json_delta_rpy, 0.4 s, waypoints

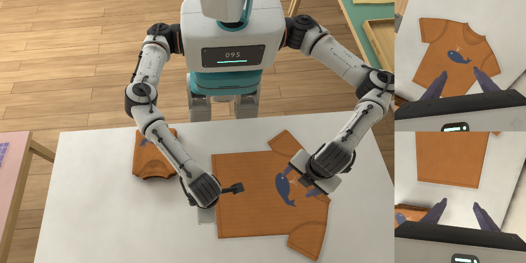R 597 -105 186, -1 0 -100, 100 2 -1, 83. L 534 195 185, -1 0 -100, 73 68 -1, 83. Base. Camera 716 -94 1006, -42 -4 -90, 2 100 -5

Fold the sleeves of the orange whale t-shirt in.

{"right": {"position": {"x": 10.0, "y": 29.7, "z": -44.6}, "rotation": {"roll": -0.1, "pitch": -0.4, "yaw": 0.4}, "grip": 0.59}, "left": {"position": {"x": 31.4, "y": 61.0, "z": -28.2}, "rotation": {"roll": 0.2, "pitch": -0.5, "yaw": -15.5}, "grip": 0.59}, "base": {"forward": -0.1, "left": 0.0, "turn_left": 0.0}}
